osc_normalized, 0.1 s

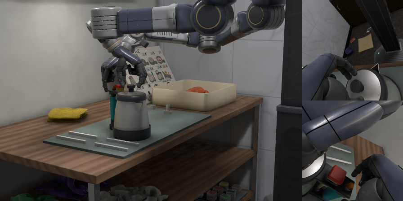R 591 1 173, -1 0 -100, 38 93 0, 33, tips 15 14 124, 15 80 125, 6 43 74, -10 40 66, -21 40 59. L 478 47 204, 0 0 -100, 85 52 0, 43, tips 15 -18 124, 23 -76 126, 6 -76 126, -10 -40 66, -21 -40 59. Base. Camera -445 1311 456, 54 -82 -20, -83 -55 -1

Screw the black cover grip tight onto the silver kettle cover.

[-0.015, -0.040, 0.085, -0.007, 0.013, -0.026, 0.29, 0.000, 0.000, 0.000, 0.000, 0.000, 0.000, 0.000, 0.000, 0.000, 0.000, 0.000, 0.000, 0.000, 0.000, 0.000, -0.010, 0.051, 0.056, 0.000, 0.000, 0.056, -0.04, 0.000, 0.000, 0.000, 0.000, 0.000, 0.000, 0.000, 0.000, 0.000, 0.000, 0.000, 0.000, 0.000, 0.000, 0.000, 0.000, 0.000, 0.000]
